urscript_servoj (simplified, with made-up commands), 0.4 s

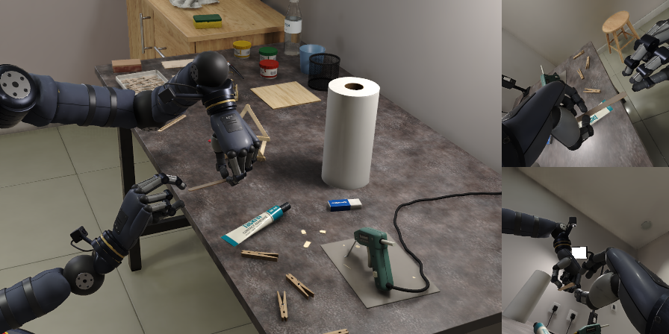R joints 28 -9 -52 83 -3 22 24, 475 273 111, 42 91 -1, 1 0 100, 28, tips 15 25 124, 24 68 125, 6 69 125, -10 40 66, -21 39 60. L joints 43 62 -12 104 76 -90 -2, 521 375 106, 0 0 -100, -90 43 0, 0, tips 17 -35 107, 19 -55 108, 6 -45 64, -10 -42 58, -21 -41 52. Torso joints 466. Camera 1206 -573 789, -49 73 -49, 83 56 2
right: servoj([0.4809, -0.1555, -0.9142, 1.4411, -0.0439, 0.3886, 0.4180])
right: rq_move(180)
right: set_thumb([0.015, 0.025, 0.124])
right: set_index([0.024, 0.068, 0.125])
right: set_middle([0.006, 0.069, 0.125])
right: set_ring([-0.010, 0.040, 0.066])
right: set_little([-0.021, 0.039, 0.060])
left: servoj([0.7472, 1.0800, -0.2120, 1.8215, 1.3350, -1.5625, -0.0304])
left: rq_move(254)
left: set_thumb([0.017, -0.035, 0.107])
left: set_index([0.019, -0.055, 0.108])
left: set_middle([0.006, -0.045, 0.064])
left: set_ring([-0.010, -0.042, 0.058])
left: set_little([-0.021, -0.041, 0.052])
set_torso([0.466])

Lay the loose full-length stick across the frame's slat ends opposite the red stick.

right: servoj([0.4820, -0.1545, -0.9149, 1.4417, -0.0463, 0.3892, 0.4186])
left: servoj([0.7545, 1.0738, -0.2170, 1.8239, 1.3251, -1.5633, -0.0184])
left: rq_move(255)
left: set_thumb([0.018, -0.038, 0.105])
left: set_index([0.019, -0.051, 0.106])
left: set_middle([0.006, -0.045, 0.065])
left: set_ring([-0.010, -0.041, 0.058])
